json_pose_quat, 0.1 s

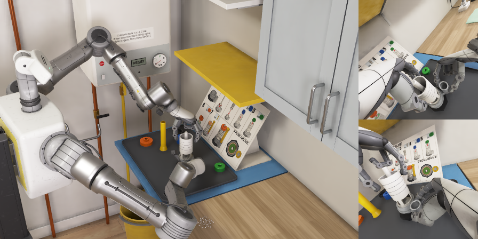R 618 -130 53, 13 80 -59, 99 -16 0, 26, tips 15 28 134, 25 70 135, 6 71 135, -11 47 60. L 650 -77 146, -1 -3 -100, -79 61 -1, 66, tips 12 -10 134, 26 -92 135, 6 -92 135, -11 -43 70. Base. Camera -330 -1412 1224, 50 70 -51, 82 -58 0
{"right": {"position": [0.618, -0.130, 0.053], "rotation": [0.294, -0.680, -0.576, -0.346], "gripper": 0.026, "thumb": [0.015, 0.028, 0.134], "index": [0.025, 0.070, 0.135], "middle": [0.006, 0.071, 0.135], "ring": [-0.011, 0.047, 0.060]}, "left": {"position": [0.650, -0.077, 0.146], "rotation": [0.009, 0.441, -0.897, 0.010], "gripper": 0.066, "thumb": [0.012, -0.010, 0.134], "index": [0.026, -0.092, 0.135], "middle": [0.006, -0.092, 0.135], "ring": [-0.011, -0.043, 0.070]}, "base": [0.000, 0.000, 0.000]}

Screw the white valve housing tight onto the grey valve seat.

{"right": {"gripper": 0.011, "thumb": [0.014, 0.045, 0.130], "index": [0.025, 0.063, 0.134], "middle": [0.007, 0.063, 0.132], "ring": [-0.011, 0.046, 0.060]}, "left": {"position": [0.650, -0.079, 0.150], "rotation": [0.001, 0.529, -0.848, 0.001], "ring": [-0.011, -0.043, 0.071]}}
